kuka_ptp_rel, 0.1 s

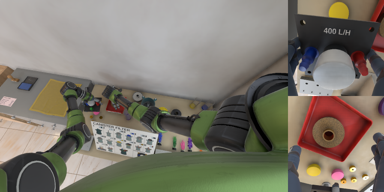R joints -38 26 55 -21 -50 -143, 553 119 98, -7 -1 -100, -98 -18 7, 126, tips 0 -75 146, 12 73 147, -12 74 147. L joints 15 22 62 35 -104 63, 563 286 111, 0 0 -100, -26 -97 0, 113, tips 0 64 146, 12 -66 147, -12 -66 147. Torso joints 759. Base. Head -14 63. Camera 97 -13 984, 44 -11 -89, -25 -97 0

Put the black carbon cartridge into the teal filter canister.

R: PTP_REL {A1 0.22, A2 -1.41, A3 3.42, A4 -0.05, A5 -2.28, A6 0.30}
L: PTP_REL {A1 -0.01, A2 -0.03, A3 0.07, A4 0.00, A5 -0.02, A6 0.03}
L: GRIP(98.1)
